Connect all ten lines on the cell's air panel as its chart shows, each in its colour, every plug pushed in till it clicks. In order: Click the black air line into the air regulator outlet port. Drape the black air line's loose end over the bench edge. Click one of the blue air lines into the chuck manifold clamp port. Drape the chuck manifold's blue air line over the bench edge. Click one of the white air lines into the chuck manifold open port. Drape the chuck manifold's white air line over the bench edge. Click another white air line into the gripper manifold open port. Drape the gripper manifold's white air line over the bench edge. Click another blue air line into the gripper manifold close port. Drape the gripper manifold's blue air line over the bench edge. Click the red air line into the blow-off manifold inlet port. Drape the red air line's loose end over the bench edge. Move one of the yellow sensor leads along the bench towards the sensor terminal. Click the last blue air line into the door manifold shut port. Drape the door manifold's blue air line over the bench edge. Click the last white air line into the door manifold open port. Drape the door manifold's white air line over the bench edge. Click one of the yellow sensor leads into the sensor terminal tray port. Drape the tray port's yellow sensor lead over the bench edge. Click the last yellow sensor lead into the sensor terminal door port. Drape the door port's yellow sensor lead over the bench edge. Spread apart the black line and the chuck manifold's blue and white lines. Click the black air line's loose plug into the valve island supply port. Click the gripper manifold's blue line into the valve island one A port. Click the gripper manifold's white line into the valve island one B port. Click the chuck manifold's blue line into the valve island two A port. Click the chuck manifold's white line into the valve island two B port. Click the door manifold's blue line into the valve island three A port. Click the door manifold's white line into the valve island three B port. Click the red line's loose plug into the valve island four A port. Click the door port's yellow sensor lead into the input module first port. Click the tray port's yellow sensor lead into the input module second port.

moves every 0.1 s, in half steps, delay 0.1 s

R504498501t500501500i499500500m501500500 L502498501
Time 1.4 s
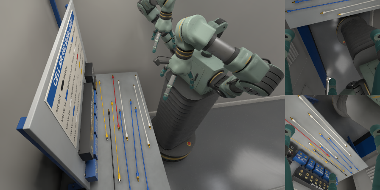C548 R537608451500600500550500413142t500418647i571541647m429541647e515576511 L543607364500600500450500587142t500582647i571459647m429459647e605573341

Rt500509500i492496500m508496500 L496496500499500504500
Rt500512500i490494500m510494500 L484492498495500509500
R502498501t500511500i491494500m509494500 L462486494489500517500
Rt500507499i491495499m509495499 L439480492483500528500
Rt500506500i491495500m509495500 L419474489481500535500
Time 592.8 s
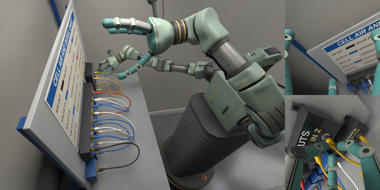C548 R443667451417552482551585510020t500483646i516509647m484509646e552667480 L488550337404517479479500598142t500582647i571459647m429459647e591569305

R500508498490500548500i499499500m501500500e542576508
R500508496490500548500m501500500
R500510496490500546500e536562500
R500508496492502540500e530544501
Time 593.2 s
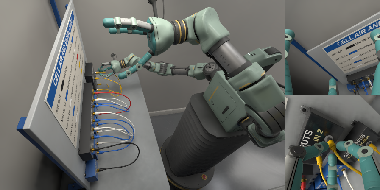C548 R442668451406526480526597505019t500483646i515508647m485509647e560680482 L488550337404517479479500598142t500582647i571459647m429459647e591570305

R502504496493500532500e522526505
R502500496495500520500
hold
hold
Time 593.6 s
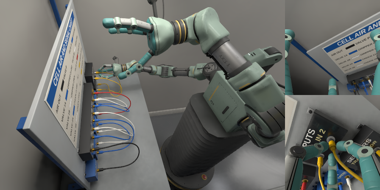C548 R441669451403512479512599502019t500483646i515508647m485509647e563683482 L488550338404517479479500598142t500582647i571459647m429459647e591570305

Rt500504500i496498500m504498500
Rt500505500i495498500
Rt500505500i495498500m505497500
Rt500505500i495497500m505497500
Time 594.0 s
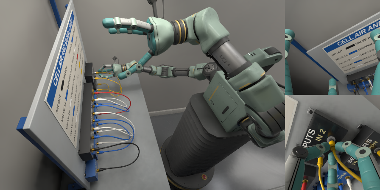C548 R441669451403512479511599502010t500487646i512507647m489507647e563684482 L488550337404517479479500598142t500582647i571459647m429459647e591570305

Rt500505500i499499500m505497500
Rt500499500m505497500
Rt500505497i491494495m508495495
R498494498t500507496i488493494m508495494e494490500
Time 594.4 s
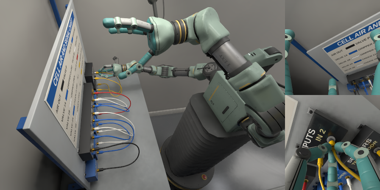C548 R442669451403512479512599502005t500489646i511506647m492504647e563684482 L488550337404517479479500598142t500582647i571459647m429459647e591570305

R496490496m507496496e490484502
R494490496m508496496e488480503
R492492494t500507497i488494494m509495495e488482499
R490494494t500505498i491495495m507496496
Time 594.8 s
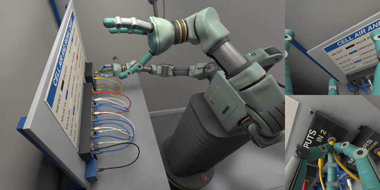C548 R441668451403512479512599502003t500491646i510505647m493504646e563681484 L489550338404517479479500598142t500582647i571459647m429459647e591570305

R486496493
R484496493
R482496491
R480496491
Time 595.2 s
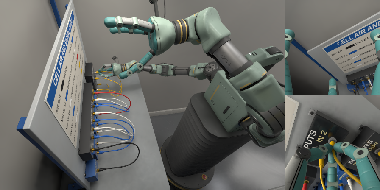C548 R441668451403512479512599502003t500491646i510506647m492504646e562680483 L489550338404517479479500598142t500582647i571459647m429459647e591570305

R478498491
hold
hold
hold
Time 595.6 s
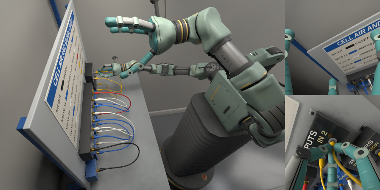C548 R441667451403512479512599502003t500491646i510506646m492504645e562680483 L489550338404517479479500598142t500582647i571459647m429459647e590570305

R484498491
R488496494
R492494496
R496494496
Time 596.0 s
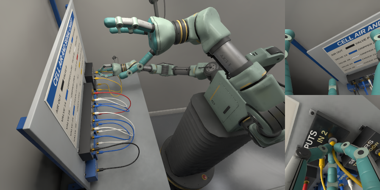C548 R441667451403512479512599502003t500491646i510506646m492504645e562680483 L489550338404517479479500598142t500582647i571459647m429459647e590570305

R492494494
R488494493500500502500
R486494491
R482494491
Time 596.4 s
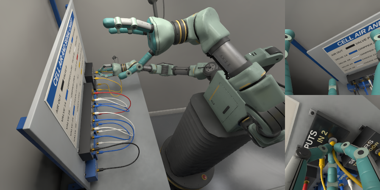C548 R441667451403512479512599502003t500491646i510506646m492504646e562680484 L489550338404517479479500598142t500582647i571459647m429459647e591570305

R480494491
R478494491
hold
hold
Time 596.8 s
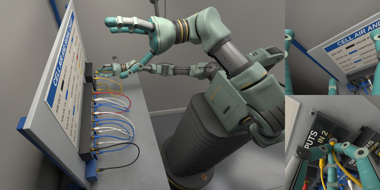C548 R441667451403512479512599502003t500492646i510506646m492505645e561680483 L489550338404517479479500598142t500582647i571459647m429459647e590570305

hold
R488498494
R496500494
R498500494t500501499i495496497m503498498
R498500494t500494500i502500499m496502500
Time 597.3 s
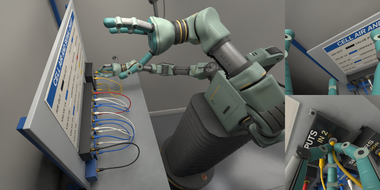C548 R441668451403512479512599502004t500491646i510506646m492504646e562680484 L488550337404518479479500598142t500582647i571459647m429459647e590570305

R500498496t500490501i506503500m492505501
Rt500490502i507504501m491506502
R504496496i507504502
Rt500498500
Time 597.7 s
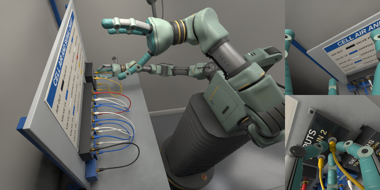C548 R440668450403512479511599502022t500481647i516509646m484509647e562681484 L488550337404518479479500598142t500582647i571459647m429459647e591570305

Ri501501500m499500500
Ri499500500
Rm501500500
Rt500502500i498499500m502499500
